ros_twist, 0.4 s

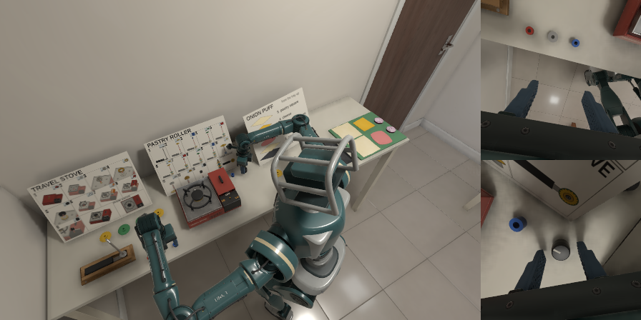R 465 -176 27, 0 0 -100, 39 -92 0, 50. L 401 397 162, 1 0 -100, -40 -92 -1, 69. Base. Camera -83 479 1101, 43 -49 -76, -79 -61 -5

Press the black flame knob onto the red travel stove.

right_twist: {linear: {x: -0.001, y: 0.002, z: -0.026}, angular: {x: 0.00, y: 0.00, z: 0.00}}
right_gripper: {position: 0.010}
left_twist: {linear: {x: 0.000, y: 0.000, z: 0.000}, angular: {x: 0.00, y: 0.00, z: 0.00}}
left_gripper: {position: 0.069}
cmd_vel: {linear: {x: 0.000, y: 0.000}, angular: {z: 0.000}}
